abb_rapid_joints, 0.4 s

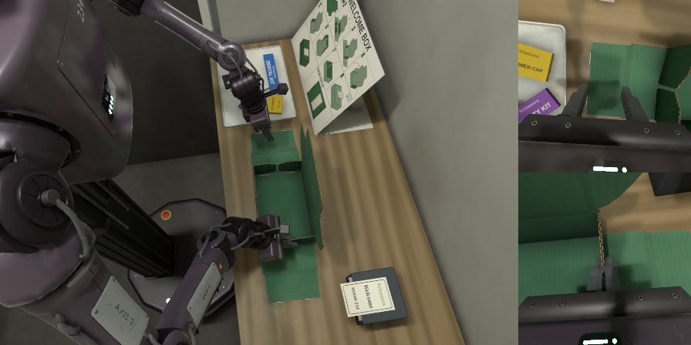R joints 18 37 -86 84 29 -44 69, 414 -153 825, 64 -3 -77, -5 -100 0, 2. L joints 3 41 -40 94 -33 -45 79, 403 195 857, 28 -10 -96, -2 -99 10, 51. Torso joints 945. Base. Camera 322 -374 1775, 3 42 -91, 99 -14 -3
T_ROB_R: MoveAbsJ [17.7,36.9,-86.4,84.1,28.8,-44.0,68.8], vmax, fine, tool0;
T_ROB_R: g_MoveTo 2.5;
T_ROB_L: MoveAbsJ [2.7,40.8,-40.2,93.7,-33.4,-44.9,79.1], vmax, fine, tool0;
T_ROB_L: g_MoveTo 50.5;
Set_torso [945.3];
Set_base [0.0,0.0,0.0];

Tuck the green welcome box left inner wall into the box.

T_ROB_R: MoveAbsJ [17.5,35.9,-87.3,82.1,30.7,-43.1,68.5], vmax, fine, tool0;
T_ROB_R: g_MoveTo 0.0;
T_ROB_L: MoveAbsJ [3.7,40.2,-39.5,89.0,-35.0,-41.7,78.1], vmax, fine, tool0;
Set_base [-0.1,0.0,0.0];
